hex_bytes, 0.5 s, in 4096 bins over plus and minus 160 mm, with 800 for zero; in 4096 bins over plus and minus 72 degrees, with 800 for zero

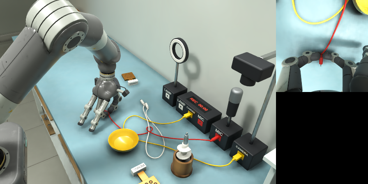R -130 686 821, -5 100 -7, -59 -9 -81, 5, tips 0 -17 156, 30 124 157, 0 11 160, -30 125 157. Base. Camera 689, 0 57 82, 100 0 0

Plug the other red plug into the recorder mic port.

800800800800800800FFF80084E7CF8007B583C8007687A58007A4850800800800
